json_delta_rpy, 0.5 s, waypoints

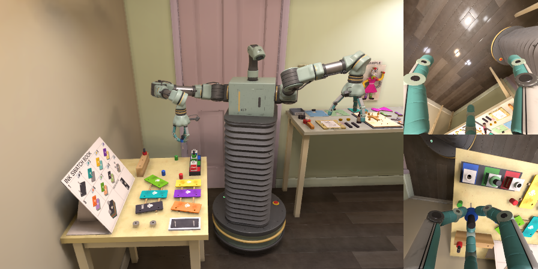R 379 -352 150, 0 -1 -100, 99 -11 0, 19, tips 0 -16 145, 15 9 146, -16 10 145. L 361 476 336, 0 0 -100, 0 -100 0, 142, tips 0 82 147, 71 -41 147, -71 -41 147. Base. Camera 1708 129 777, -89 -25 -39, -25 97 -4

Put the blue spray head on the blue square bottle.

{"right": {"position": {"x": -29.0, "y": 56.7, "z": -5.8}, "rotation": {"roll": 0.6, "pitch": 0.3, "yaw": 34.4}, "grip": 0.03, "thumb": {"thumb_x": 0.0, "thumb_y": 17.7, "thumb_z": -10.0}, "index": {"index_x": -23.5, "index_y": -13.6, "index_z": -15.3}, "middle": {"middle_x": 23.1, "middle_y": -13.9, "middle_z": -15.2}}, "left": {"position": {"x": 0.0, "y": 0.5, "z": -0.3}, "rotation": {"roll": 0.0, "pitch": 0.1, "yaw": 0.0}}}
